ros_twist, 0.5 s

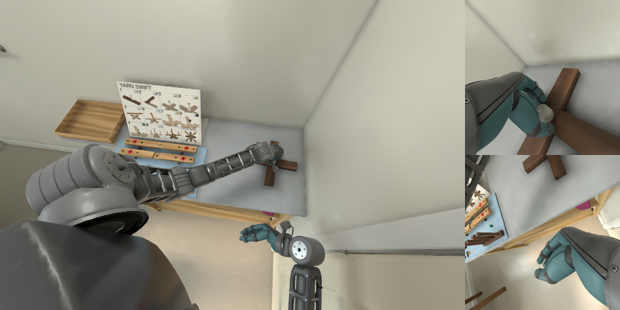R 252 79 172, -87 36 -33, 46 37 -80, 10, tips 15 34 125, 21 59 125, 4 59 125, -12 60 122. L 579 315 43, 2 2 -100, -98 -21 -2, 45, tips 15 -17 124, 23 -76 125, 7 -77 125, -10 -40 64. Base. Head 61 62. Camera 192 56 878, 23 41 -88, 87 -49 0

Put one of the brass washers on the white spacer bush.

right_twist: {linear: {x: 0.000, y: 0.000, z: 0.000}, angular: {x: 0.00, y: 0.00, z: 0.00}}
right_gripper: {position: 0.010}
right_thumb: {thumb_x: 0.000, thumb_y: 0.000, thumb_z: 0.000}
right_index: {index_x: 0.000, index_y: 0.000, index_z: 0.000}
right_middle: {middle_x: 0.000, middle_y: 0.000, middle_z: 0.000}
right_ring: {ring_x: 0.000, ring_y: 0.000, ring_z: 0.000}
left_twist: {linear: {x: 0.000, y: -0.001, z: 0.093}, angular: {x: 0.00, y: 0.00, z: 0.00}}
left_gripper: {position: 0.044}
left_thumb: {thumb_x: 0.000, thumb_y: 0.000, thumb_z: 0.000}
left_index: {index_x: 0.000, index_y: 0.000, index_z: 0.000}
left_middle: {middle_x: -0.002, middle_y: 0.001, middle_z: 0.000}
left_ring: {ring_x: 0.000, ring_y: 0.000, ring_z: 0.002}
cmd_vel: {linear: {x: 0.000, y: 0.000}, angular: {z: 0.000}}
head: {pan: 0.00, tilt: 0.00}
